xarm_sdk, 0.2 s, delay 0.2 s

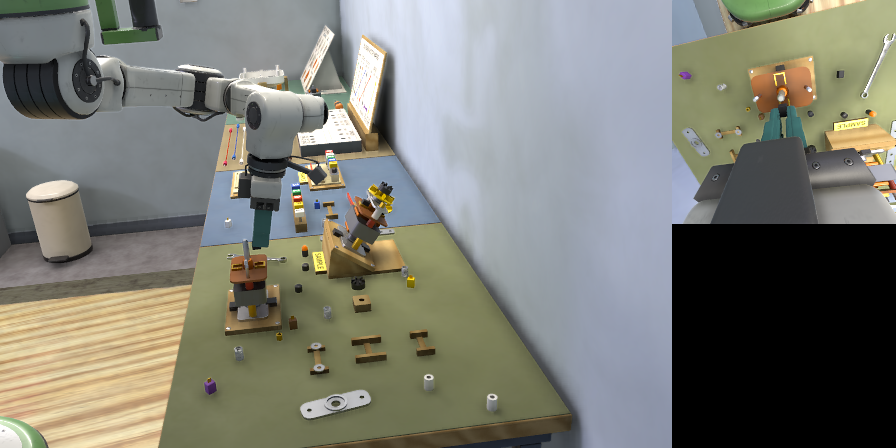R 608 25 149, -19 1 -98, 0 100 1, 11. Base. Camera 658 -991 608, 8 91 -40, 99 -11 -6
arm.set_servo_cartesian([607.7, 24.6, 148.9, 179.6, -10.9, -180.0])
arm.set_gripper_position(97)
base.move(0.0, 0.0, 0.0)

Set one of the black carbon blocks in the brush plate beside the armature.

arm.set_servo_cartesian([608.0, 25.9, 122.8, 179.6, -10.9, -179.9])
arm.set_gripper_position(0)
base.move(-0.1, 0.1, 0.0)
